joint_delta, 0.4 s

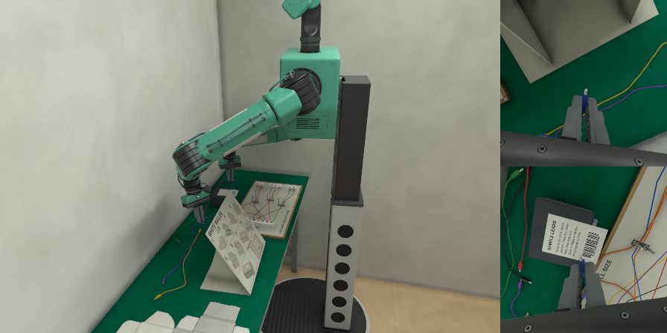R joints 6 30 -30 101 28 -91 -85, 451 -259 147, 0 0 -100, -90 -44 0, 6. L joints 63 26 -108 85 72 -72 27, 486 151 151, -19 15 -97, 64 77 0, 6. Torso joints 896. Base. Camera 13 1428 990, 18 -90 -41, -98 -18 -3

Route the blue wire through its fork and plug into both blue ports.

R425601592563576515487494 L514423497542490451536494 B500500500
